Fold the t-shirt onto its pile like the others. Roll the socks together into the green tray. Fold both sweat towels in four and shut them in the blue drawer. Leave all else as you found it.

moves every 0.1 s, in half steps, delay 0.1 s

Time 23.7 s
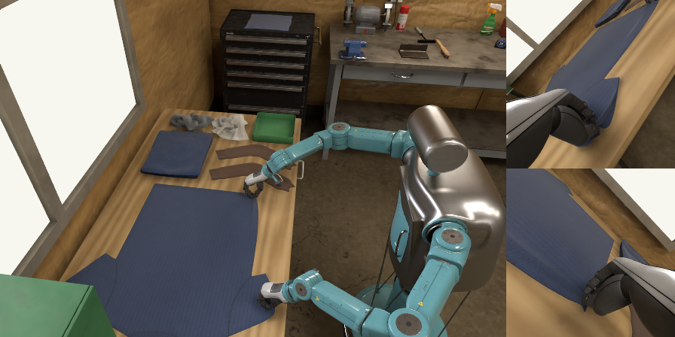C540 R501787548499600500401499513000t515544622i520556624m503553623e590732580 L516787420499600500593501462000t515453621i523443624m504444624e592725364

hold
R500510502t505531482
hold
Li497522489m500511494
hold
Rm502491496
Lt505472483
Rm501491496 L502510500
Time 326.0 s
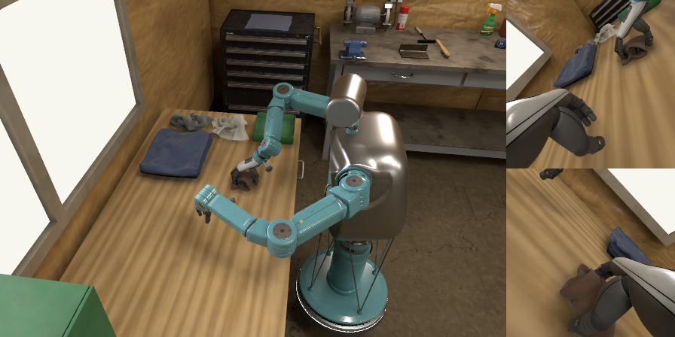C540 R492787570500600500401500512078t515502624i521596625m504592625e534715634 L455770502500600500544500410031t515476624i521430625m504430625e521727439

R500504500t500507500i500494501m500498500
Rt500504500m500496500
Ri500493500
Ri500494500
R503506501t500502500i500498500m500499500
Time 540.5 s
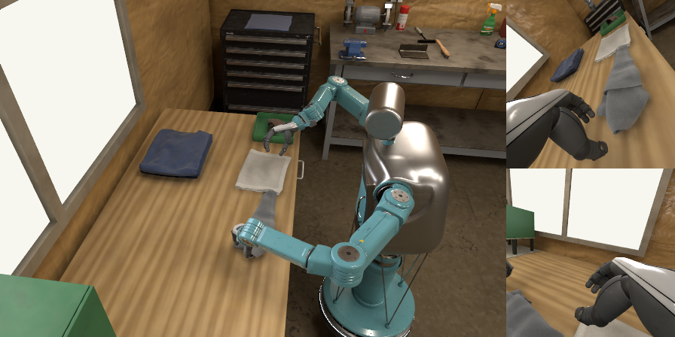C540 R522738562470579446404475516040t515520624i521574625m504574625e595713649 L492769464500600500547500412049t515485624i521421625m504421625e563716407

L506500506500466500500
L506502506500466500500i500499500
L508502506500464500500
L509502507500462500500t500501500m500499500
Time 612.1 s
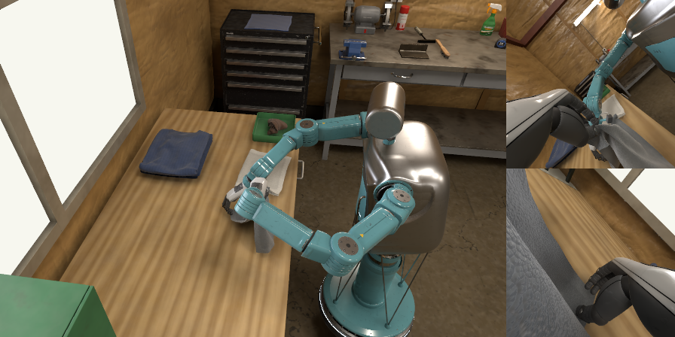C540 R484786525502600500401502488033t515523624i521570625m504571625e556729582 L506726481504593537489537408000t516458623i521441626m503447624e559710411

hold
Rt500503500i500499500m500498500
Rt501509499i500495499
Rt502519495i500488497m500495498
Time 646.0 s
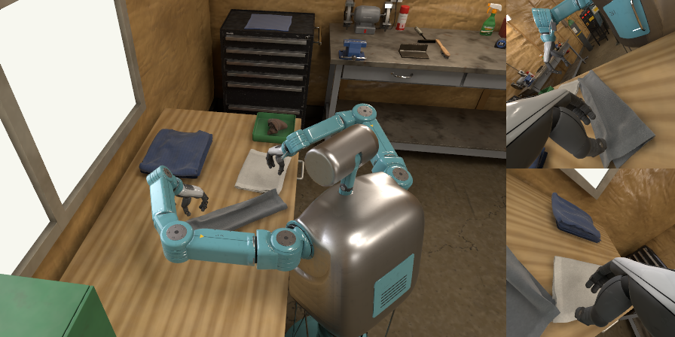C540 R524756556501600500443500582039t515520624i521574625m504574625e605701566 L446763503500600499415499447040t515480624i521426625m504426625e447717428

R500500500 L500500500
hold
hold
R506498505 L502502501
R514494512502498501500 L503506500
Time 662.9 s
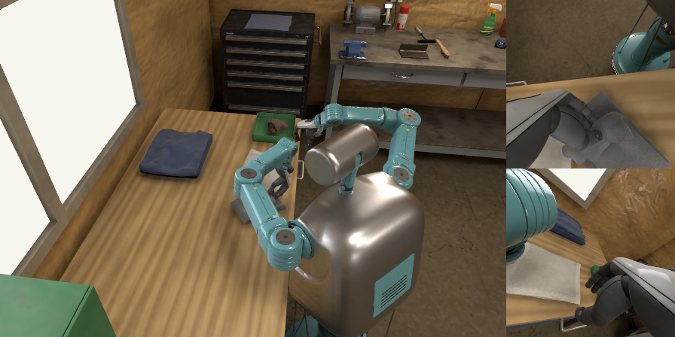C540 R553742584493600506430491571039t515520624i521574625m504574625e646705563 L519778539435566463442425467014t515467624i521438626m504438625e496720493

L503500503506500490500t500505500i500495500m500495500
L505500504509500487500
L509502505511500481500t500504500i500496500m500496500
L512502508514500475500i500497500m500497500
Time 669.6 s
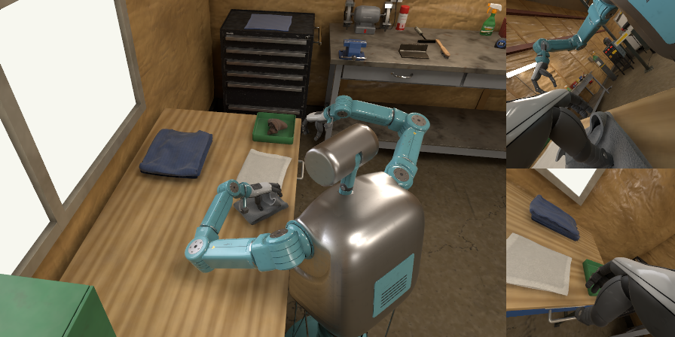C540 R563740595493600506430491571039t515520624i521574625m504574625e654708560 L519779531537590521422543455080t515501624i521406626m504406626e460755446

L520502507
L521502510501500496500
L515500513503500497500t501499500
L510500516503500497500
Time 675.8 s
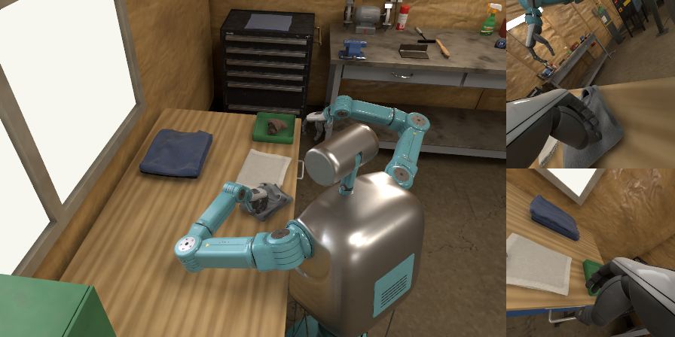C540 R563740595493600506430491571039t515520624i521574625m504574625e654708560 L508783524509599511434514426008t515465624i521442625m504442625e453745439

L489502498500506500500
L481502497498510499500
L474502499497514500500
L472502499499518502500
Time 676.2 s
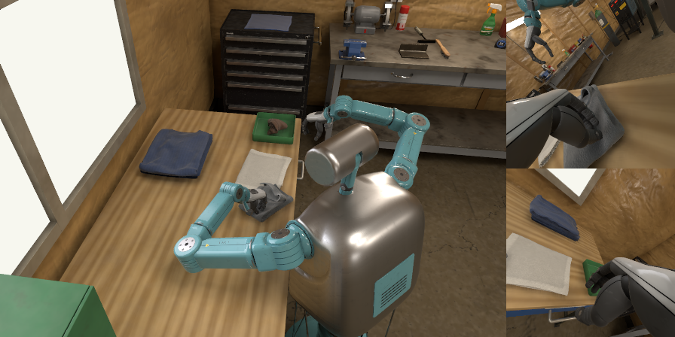C540 R563740595493600506430491571039t515520624i521574625m504574625e654708560 L506783523510599510430514430008t516464625i521441625m504442625e453744438

L472504502500520500500t499502500
L470504503500520500500
L472504505500520500500
L472504505500520500500t499503500
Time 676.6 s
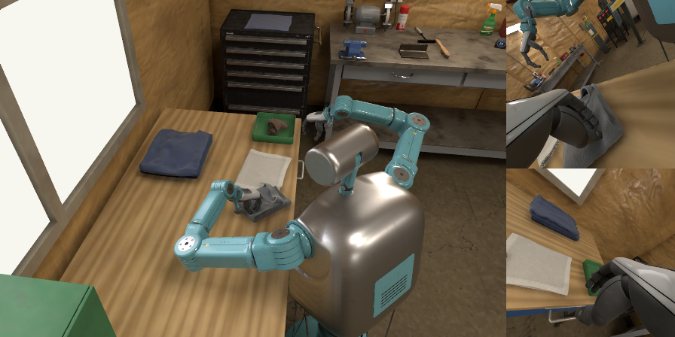C540 R563740595493600506430491571039t515520624i521574625m504574625e654708560 L500783523511599508421514440007t516464624i521441625m504442625e453744439

L475504505500520500500m499500500
L475504507500520500500
L475504510500520500500
L475504513500520500500t498503501i500501500
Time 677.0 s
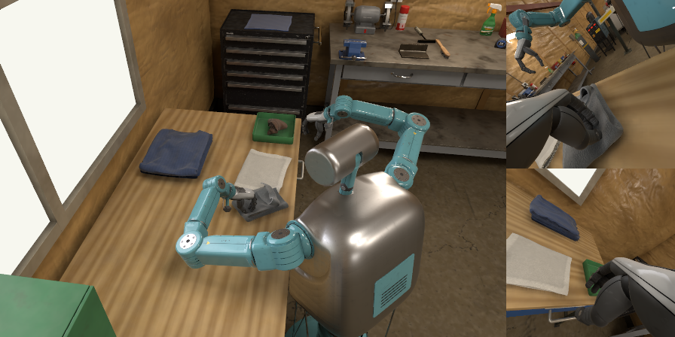C540 R563740595493600506430491571039t515520624i521574625m504574625e654708560 L495784524513599507413514452008t516464624i521441625m504442625e454744443

L478504516501518498500
R500500500498498499500 L479504518501518498500
L480504520501518498500
R499500502 L483504520500516497500m501500500
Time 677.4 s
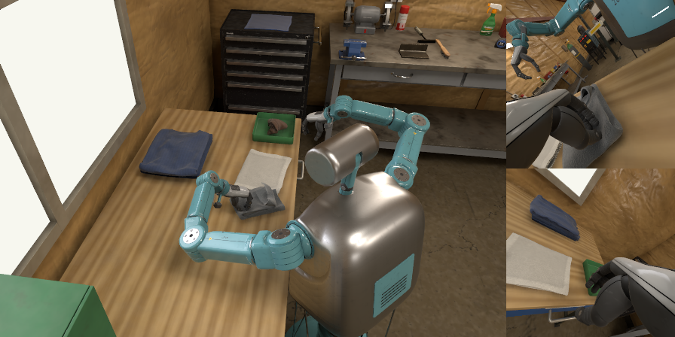C540 R563740594494600506430491570039t515520624i521574625m504574625e654707560 L490784527515599506408516465008t515464624i521442625m504442625e456744449

L488504516500514500500
L492504512500510500500
Lt498503501
L497504503
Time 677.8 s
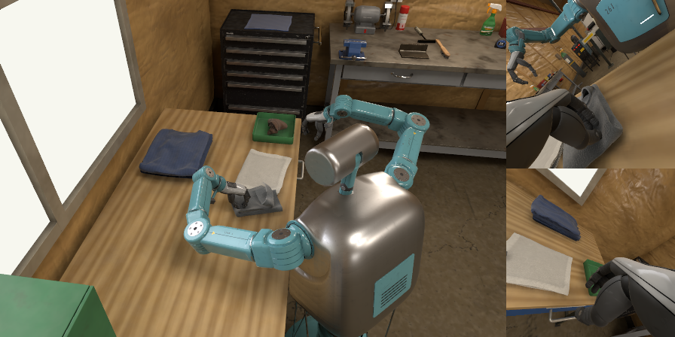C540 R563740594494600506429492570039t515520624i521574625m504574625e654707560 L488784530517598504405518475008t515464624i521442625m504442625e459743456

hold
Lt499504501
Li500499500
hold
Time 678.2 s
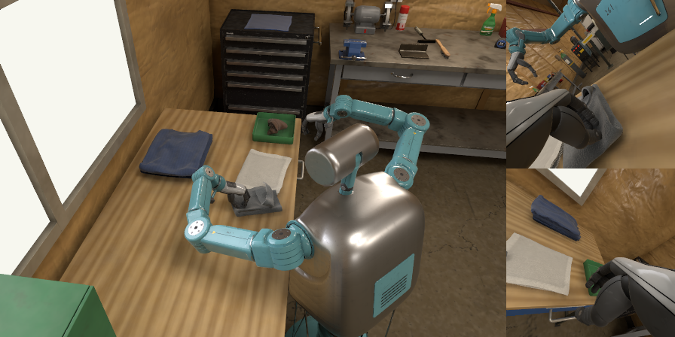C540 R563740594494600506429492570039t515520624i521574625m504574625e654707560 L488784530517598504405518475008t515464624i521442625m505442625e459743456

hold
Lm499500500
L499502502
R497500497t500499500i500501500m500501500
R494500489501498498500 L499504502
R486500477501494498500t500496500i500504500m500503500
R478500462498488499500m500503500
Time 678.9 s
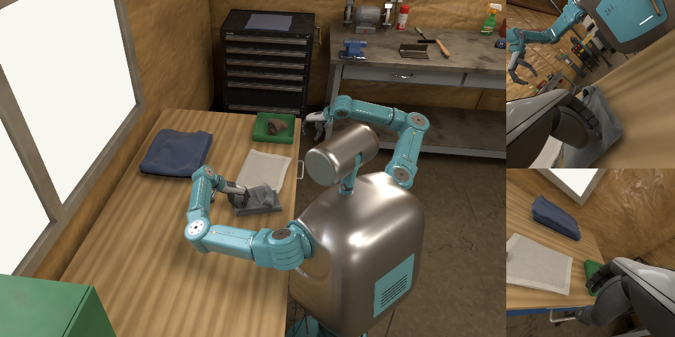C540 R563740594494600506429492570040t515519624i521574625m504575625e654707560 L488784531517598504405518475008t515465624i521442625m504442625e459743456

R468502448497484497500t500495500i500505500m500505500
R462504440498482496500t500496500m500504500e475486510 Lt498504501m501500500
R459506438498480496500t500495500i500504500m500504500e472482510
R459506438497478497500t501495500i500504500m500504500
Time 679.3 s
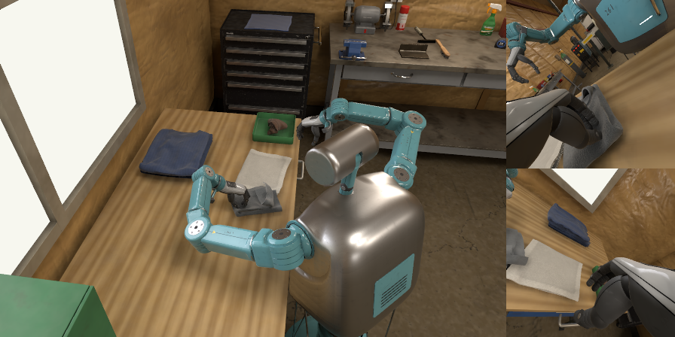C540 R557740584496600505422494562050t515514624i521579625m504580625e650706561 L488784531517598504405518475008t515465625i521442625m504442625e459743456

R462508440497478497500i500504500m500504500
R462508443497478497500t500496500i500505500m500505500
R461508445497478497500t500496500
R462510446498478499500t500495500i500505500m500505500
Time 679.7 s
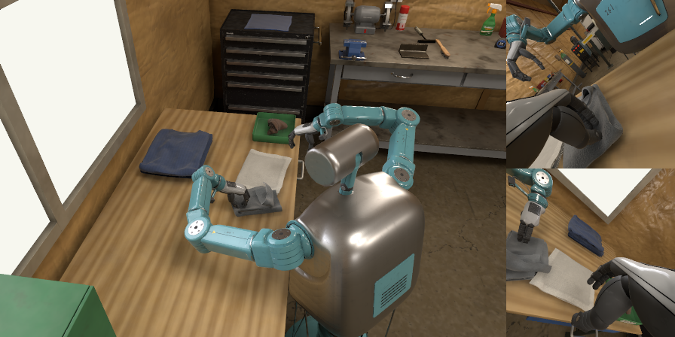C540 R549742571497600503413496549060t515510624i521584625m504585625e644704563 L488784531517598504405518475008t515465625i521442625m505442625e459743456

R462512449498478499500
R464512453498478499500t500495500i500505500m500505500 Lt499504500m499500500
R464514453498478499500e462494507
R464514456498478499500t500495500i500505500m500505500e462496507
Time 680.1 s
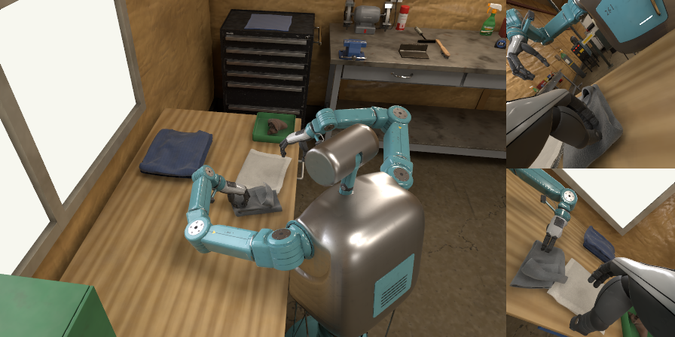C540 R541744560499600501406498535070t515504624i521590625m504590625e636703565 L488784531517598504405518475008t515465625i521442625m504442625e459743456

R466514457498478499500e461498506 Lm500499500
R466516460498478499500t500495500i500504500m500504500e461502506
R466518463500476500500t500496500i500503500m500503500e462500504 L500502500t500502501i500501500
R468522464500476500500t500496500i500504500m500504500e462506504 Lt501496499i500503499m500502500
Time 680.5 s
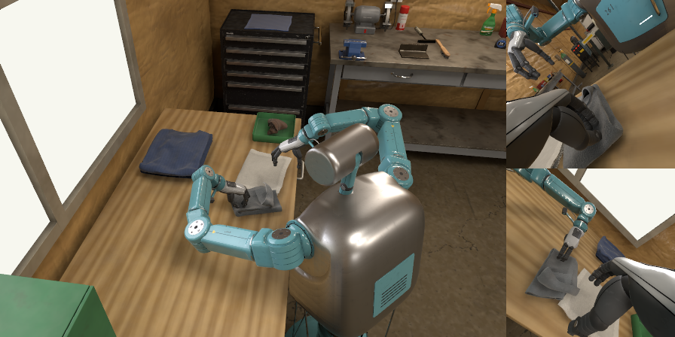C540 R534747550500600501402499519081t515499624i521595625m504595625e628703567 L487783531517598504405518475009t515465624i521442625m504441625e459743456

R466522465500476500500t500496500i500504500m500504500 Lt502491497i500506498m500503499
R466528465500476500500t500496500i500504500m500504500 Lt501489496i500507497m500504498
R465542467500474500500t500496500i500504500m500504500 L500504500t501493498i500505499m500503499
R463556470500470500500t500497500i500503500m500504500 Li500502500
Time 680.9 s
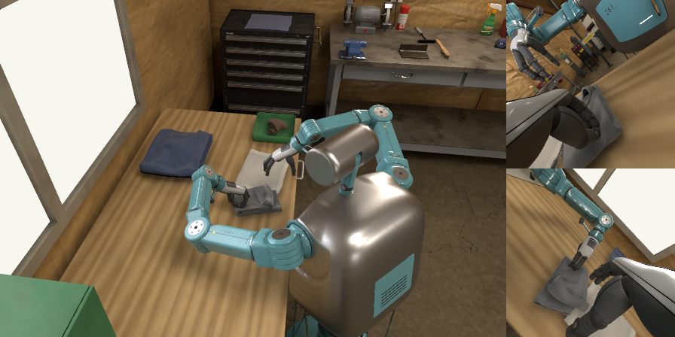C540 R527752543500600501400500501091t515494624i521600625m504599625e620704568 L487784531517598504405518475000t516459622i521447623m504444624e459743456

R466566473500472500500t500497500i500502500m500504500 L500502500
R473568479500478500500i500501500 Lt500499500
R482562487499486502500 Lt500501501i499500500
R491556495 Lt500502501i500499500
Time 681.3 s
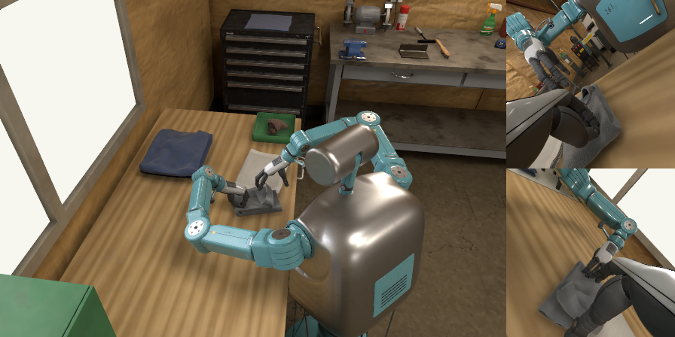C540 R520765537500600501402501482096t515489623i521604625m504604625e611712568 L487784531517598504405517475000t516457622i521447624m504445624e459743456

R498550499e494520500 L500502500t500503501m500500501
R499546502 Lt500503501
R499540502 Lt500504502i500499501m500499501
R498534499
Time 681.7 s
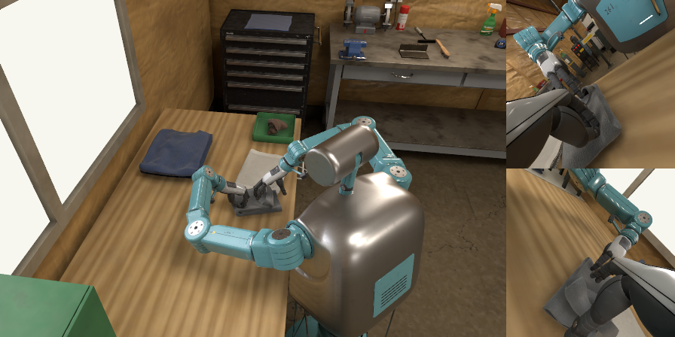C540 R519776536500600500402500479096t515489623i521604625m504604625e609717568 L488784531517598504405517475000t515458622i521446624m504445625e459744456

R500526500
R500518500 Lm500500501
hold
R500502500
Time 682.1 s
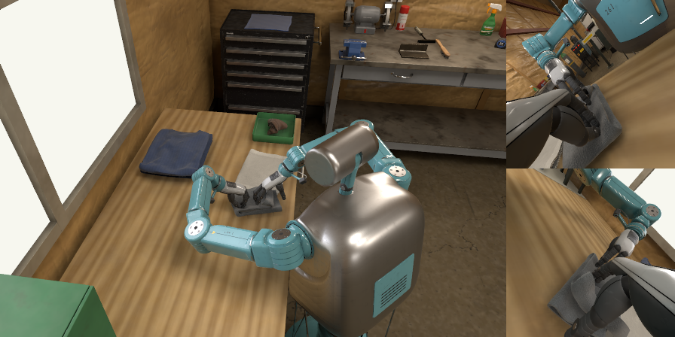C540 R519782536500600500402500480096t515490623i521604625m504604625e609721568 L487784531517598504405517475000t515459623i521446625m504445625e459743456

Lt500503501
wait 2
R502502501
R503502500
R508504499
R511504499501500498500
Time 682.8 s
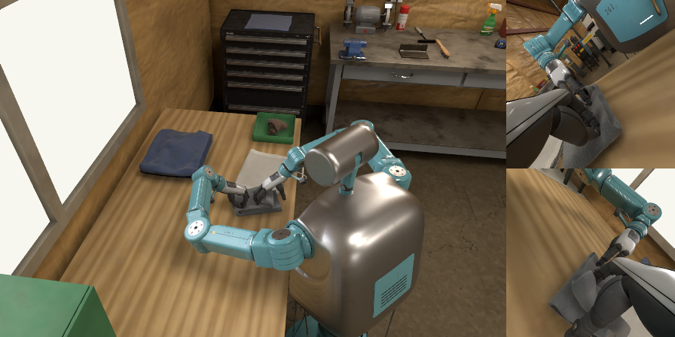C540 R519782536500600500402500480096t515489623i521604625m504604625e609721568 L488784531517598504405517475000t515459623i521446625m504446625e459743456

R516504500
R517502502
R519500503
R517498504
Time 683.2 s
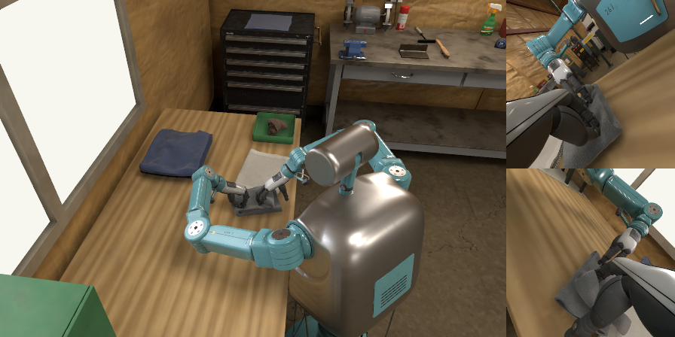C540 R522783536500600501402500480096t515489623i521604625m504605625e611721569 L487784531517598504405518475000t515459623i521446625m504446625e459743456

R517496504
R514492505
R513488506
R512486505
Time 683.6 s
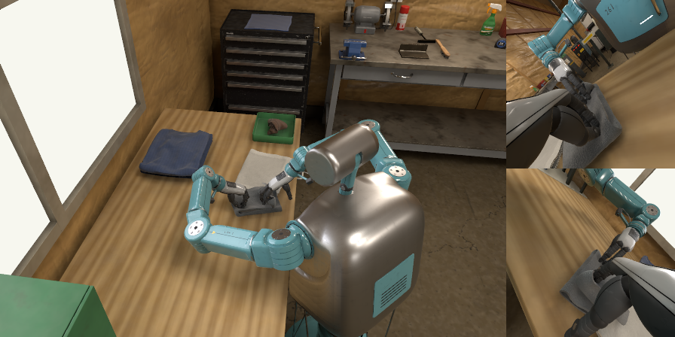C540 R526782537500600501402500480096t515489623i521604625m504605625e615721569 L488784531517598504405518475000t515459623i521446625m504446625e459743456

R512486505
R512486505
R512488508
R512490508
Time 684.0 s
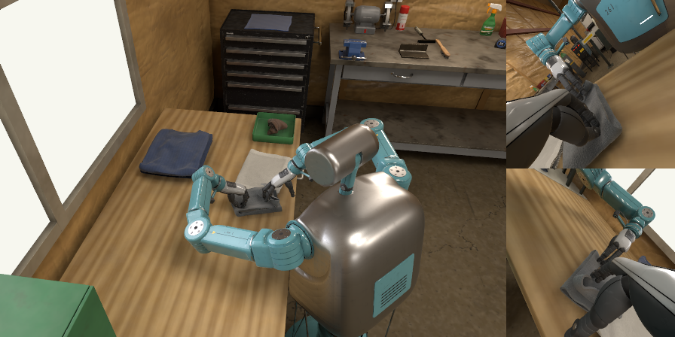C540 R528779538500600501402500480096t515489623i521604625m504605625e618719569 L487784531517598504405518475000t515459623i521446625m504446625e459743456

R515490508
R515490508
R512492508
R510494506
